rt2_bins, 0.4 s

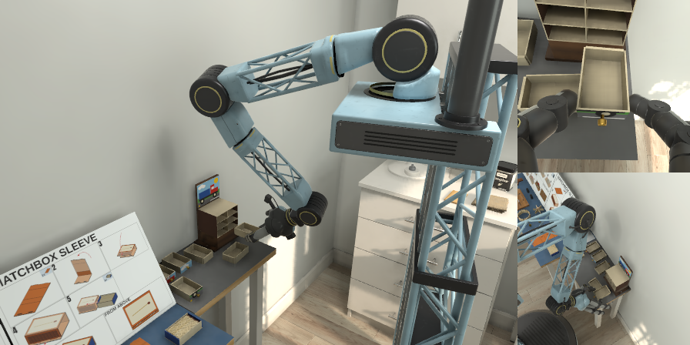R 474 -182 858, 74 -26 -61, -30 -95 5, 50, tips 0 -39 176, 30 100 174, 0 35 178, -30 101 174. Camera 35 1046 1653, 31 -86 -40, -94 -34 1

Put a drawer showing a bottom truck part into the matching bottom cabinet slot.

0 134 121 128 127 128 129 195 128 128 128 128 128 128 128 128 128 128 128 128
